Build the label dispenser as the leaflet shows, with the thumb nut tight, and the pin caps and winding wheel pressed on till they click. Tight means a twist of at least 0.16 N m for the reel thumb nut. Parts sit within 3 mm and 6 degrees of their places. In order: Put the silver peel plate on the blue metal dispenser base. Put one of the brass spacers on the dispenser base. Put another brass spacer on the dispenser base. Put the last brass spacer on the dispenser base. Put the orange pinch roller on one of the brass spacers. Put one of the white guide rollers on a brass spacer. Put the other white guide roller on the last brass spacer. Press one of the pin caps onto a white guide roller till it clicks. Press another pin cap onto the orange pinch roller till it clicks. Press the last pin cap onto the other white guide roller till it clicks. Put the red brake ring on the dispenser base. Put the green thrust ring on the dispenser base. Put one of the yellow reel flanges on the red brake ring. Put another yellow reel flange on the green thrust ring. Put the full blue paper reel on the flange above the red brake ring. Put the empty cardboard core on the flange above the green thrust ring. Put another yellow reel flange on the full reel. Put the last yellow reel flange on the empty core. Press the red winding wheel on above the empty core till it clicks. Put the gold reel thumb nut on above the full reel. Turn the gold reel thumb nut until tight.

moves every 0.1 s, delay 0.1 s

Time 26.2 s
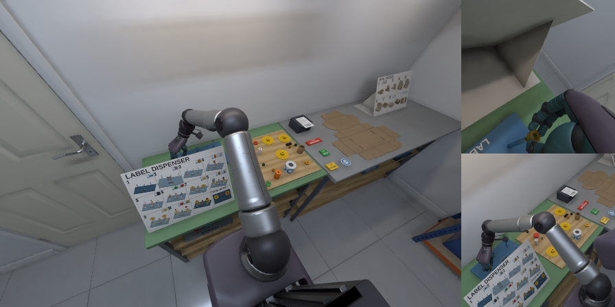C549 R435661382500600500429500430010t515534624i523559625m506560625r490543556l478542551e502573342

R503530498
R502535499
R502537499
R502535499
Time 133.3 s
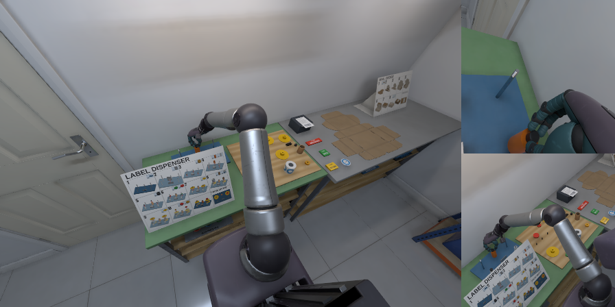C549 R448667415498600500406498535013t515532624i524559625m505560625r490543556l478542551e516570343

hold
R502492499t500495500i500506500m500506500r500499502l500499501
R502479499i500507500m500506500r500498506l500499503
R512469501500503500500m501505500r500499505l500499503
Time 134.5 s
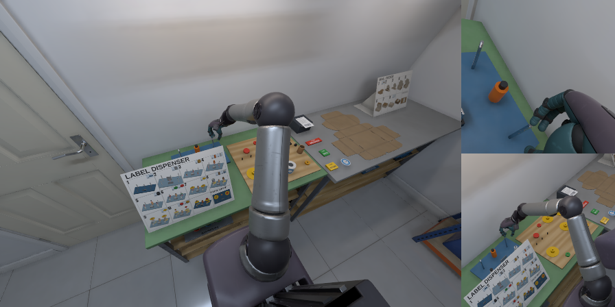C549 R481654419498600501422498562027t515526624i524568625m506568625r490540565l478539559e528556333

R565504507500518499500
R565505507500518499500
R565506506500518499500
R565506507500518500500
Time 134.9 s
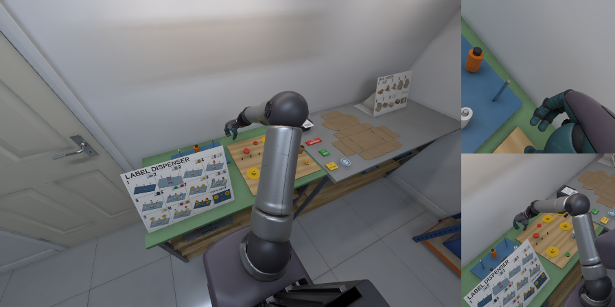C549 R504656422499600501437499578027t515526624i524568625m506568625r490540566l479539559e535554331

R565506507500518500500
R565506507500518500500
R564506507500517499500
R564507507500518499500
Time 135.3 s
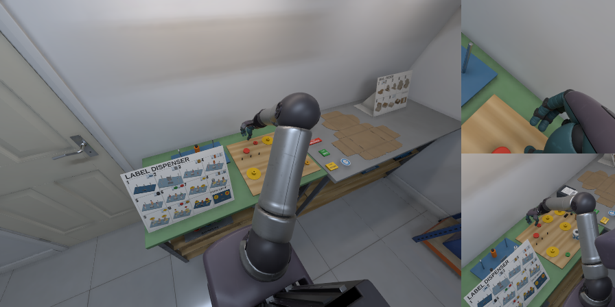C549 R527658425499600501456499590027t515526624i524568625m506568625r490540566l479539559e541555330

R564507507500518500500
R565507507500518500500
R564507506500517500500
R564507506500517499500
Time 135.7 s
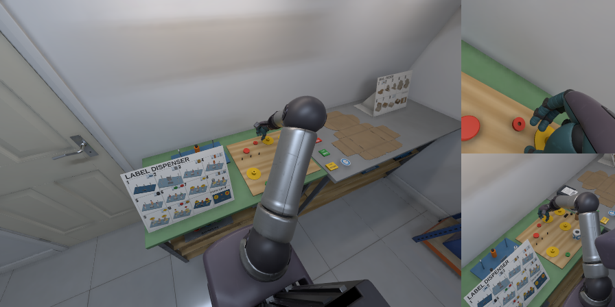C549 R550661428499600501476499597027t515526624i524568625m506568625r490540566l479539559e546558331

R564507506500518499500
R564508507500518499500
R563508507500518500500
R564507507500518500500e506522515
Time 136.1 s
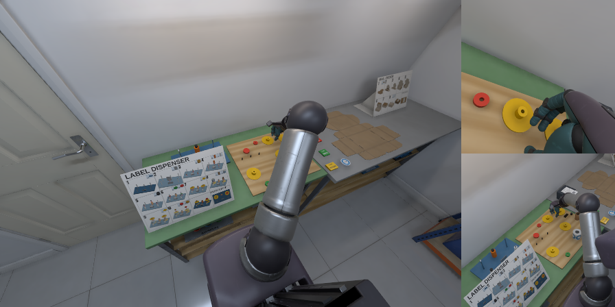C549 R572664431500600500498500600027t515526624i524568625m506568625r490540566l479539559e550562334

R564507506500518500500
R563507507500518499500
R562508506500517499500
R556508506500516499500
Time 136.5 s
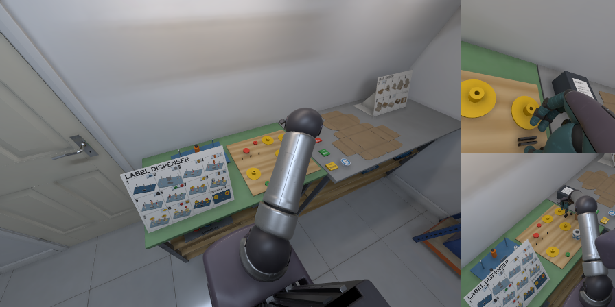C549 R595667434499600500520500598027t515526624i524568625m506568625r490540566l479539559e553571339

R545508504500513499500
R530506503500509499500
R515503501
hold
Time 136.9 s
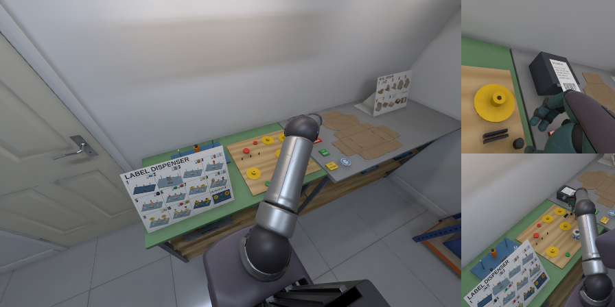C549 R610670435500600499534501594027t515526624i524568625m506568625r490540566l479539559e556580343

hold
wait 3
R499499498
R498499498
hold
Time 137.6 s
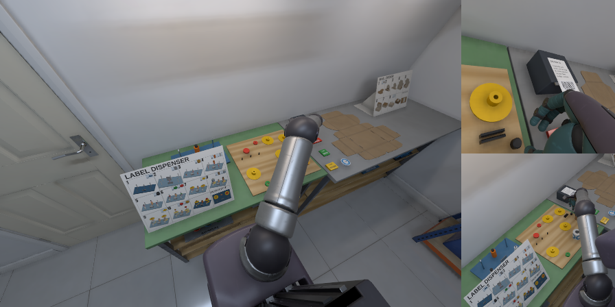C549 R611670435500600500534500594027t515526624i524568625m506568625r490540566l479539559e557581344

hold
hold
R500509499
R500520499
R500530498
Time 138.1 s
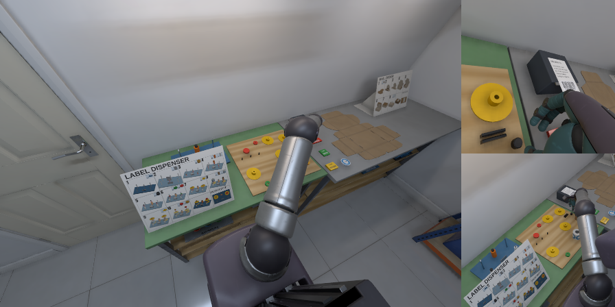C549 R610671436500600500534500594027t515526624i524568625m506568625r490540566l479539559e557582344

R500532499501500500500t500503500i500497500m500497500
R499527498t500504499i499498500m500497499
R499520499t500502500m500498500
R499511498t501505499i499498499m500497499
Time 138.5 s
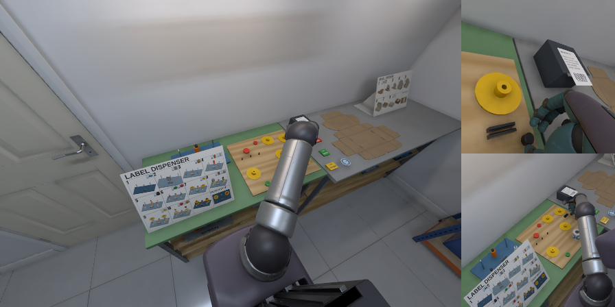C549 R610682435500600500534500594023t515528624i524566625m506566625r490540566l479539559e559587345

Rt500500501i500499501m500500501
Rt500504499i500498500m500498499r500500499
Rt500501501i501498501m500497501r500500501
Rt500502501i500495500m500496500
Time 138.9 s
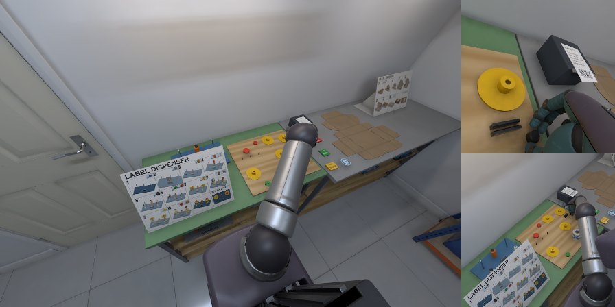C549 R610685435500600500534500594019t515530624i523565625m506565625r490540566l479539559e560589345

Rt500501501i500495500m500496501
Rt500504500i500494500m500495500
Rt500505500m500495500
Rt500506499i500498499m500498499r500500499
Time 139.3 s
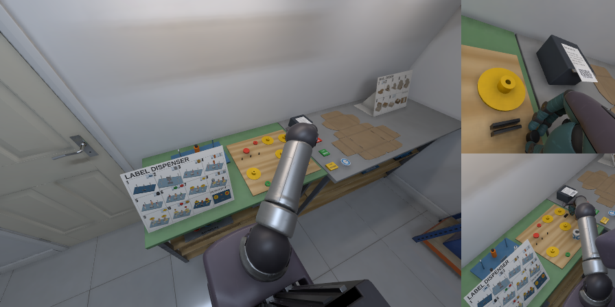C549 R610685435500600500534500594013t515532625i524560626m506560626r490540567l479539559e560589345

R499497499t501514495i499495497m500495496r500500497l500500498
R496486498500498500500t502520492i498492496m499492495
R490473497500496500500t502518493r500500497l501500497
R475467493500490500500t502518493i498490497m500491496r500500497
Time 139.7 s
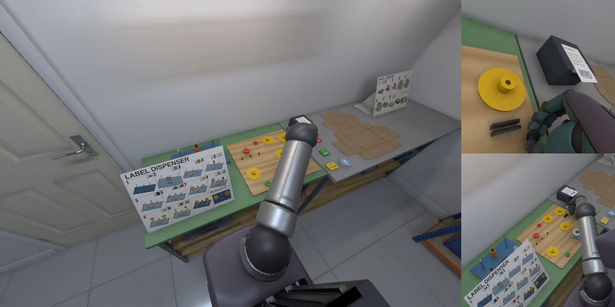C549 R610684435500600500534500594009t516535624i524559625m506560625r490540564l479539558e560588345

R460469489500483500500i498489496r500500497l501500498
R450476487500479500500m500490496r500500497l500500498
R447481486500477500500t501518493r500500497l500500498
R447486486500477500500l500500498
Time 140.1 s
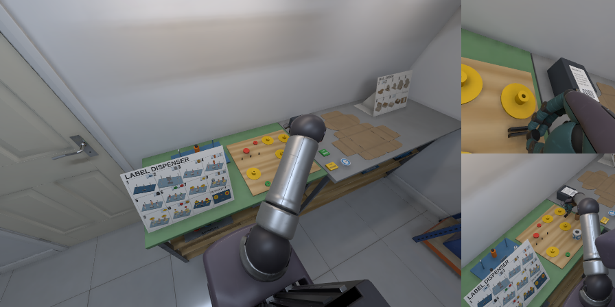C549 R599673433500600500518500598009t516535624i524559625m507560625r490540561l479540555e559575340

R446488486500477500500r500501497l500501498e499478485
R446490486500477500500
R446490486500477501500
R446491486500477501500t502518493r500501499l500501499
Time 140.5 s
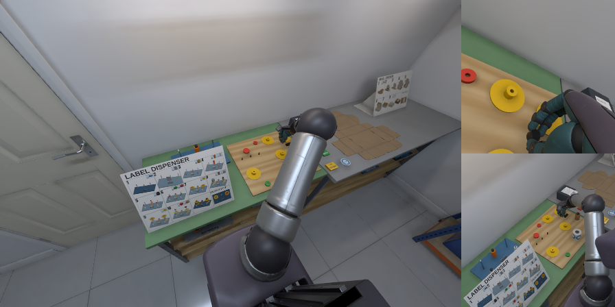C549 R580669428501600500490500599009t515535624i524559625m506559625r490541558l479540553e559567334

R447491486500477501500
R447492486499477500500
R447492486499477500500r499501499l500501499
R446493486500477500500
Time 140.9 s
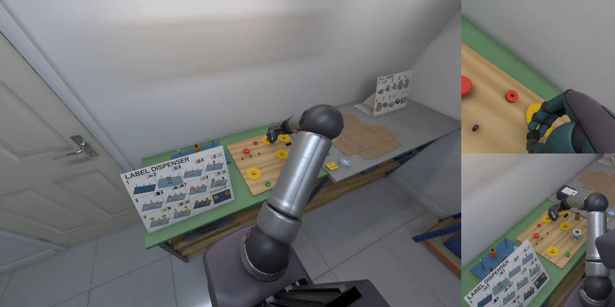C549 R561666423500600500462500593009t515535624i524559625m506559625r490541557l478541552e558562330

R446493486500477501500
R447493486500478501500
R447493486500478501500
R446493486500477500500
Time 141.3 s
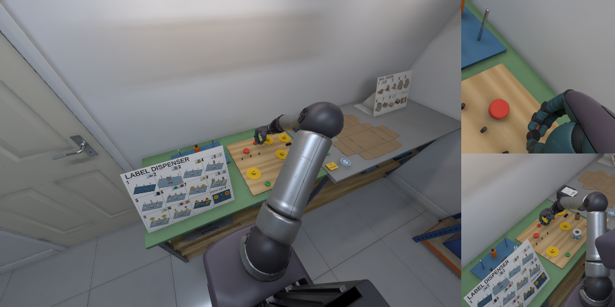C549 R542664419500600500438500579009t515535624i524559625m506559625r490542556l478542551e556560329

R446493486500477500500
R447494486500477500500e484499506
R447494486500477500500
R447495486500477500500
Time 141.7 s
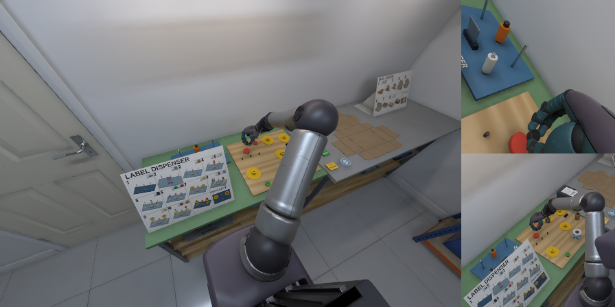C549 R523662414500600500419500558009t515535624i524559625m506559625r490542556l478542551e553559329

R447495486500478500500
R447496486499478500500
R447496486499477501500
R447497486500477501500
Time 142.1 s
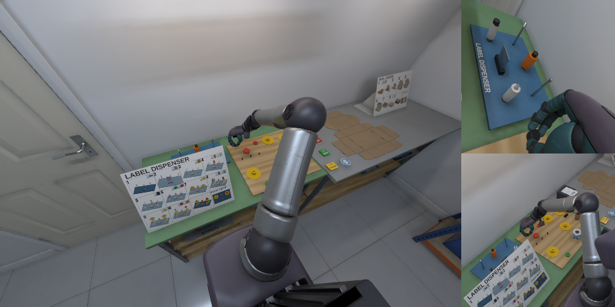C549 R505660410501600500406500534009t515535624i524559625m506559625r490542556l478542551e547559332

R449498487500478500500
R457501489500482500500
R467504491500486500500
R481504494500492501500
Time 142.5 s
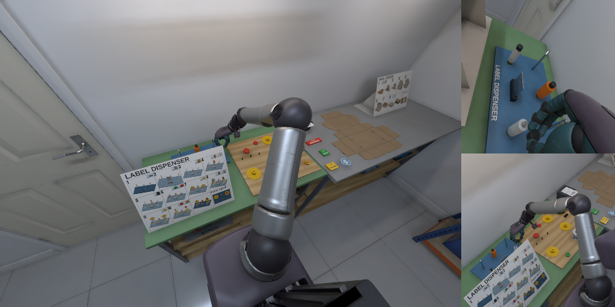C549 R487660405500600500400500508009t515535624i524559625m506559625r490542556l478542551e541562336

hold
R498500498
hold
R500499499500500500500
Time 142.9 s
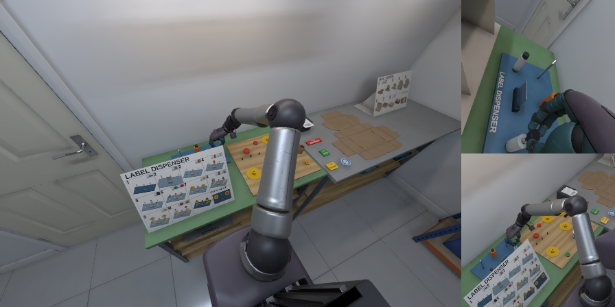C549 R482661404500600500400500501009t515535624i524559625m506559625r490542556l478542551e539563338

R500500499
R501505499
R502510499500500501500
R502513499
R501513499
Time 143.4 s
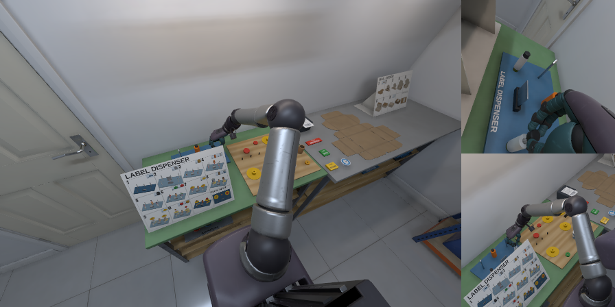C549 R482663404500600500400500501009t515535624i524559625m506559625r490542556l478542551e539564339

R500511499
R500509499
R500508499
R500508499
